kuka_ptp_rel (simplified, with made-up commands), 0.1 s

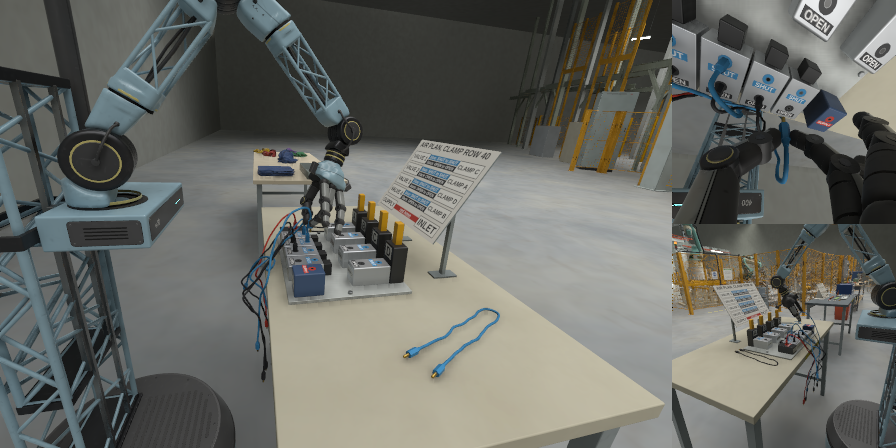R joints -14 31 -7 110 -11 65 79, 560 8 1028, -39 -29 -87, 44 -89 10, 6, tips 0 -14 175, 30 95 176, 0 15 178, -30 107 171. Torso joints 552. Base. Camera 417 -839 1309, 24 92 -32, 97 -23 5

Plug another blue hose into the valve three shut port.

PTP_REL {A1 -0.29, A2 1.02, A3 0.09, A4 -0.15, A5 0.17, A6 -0.80, A7 0.44}
GRIP(0.0)
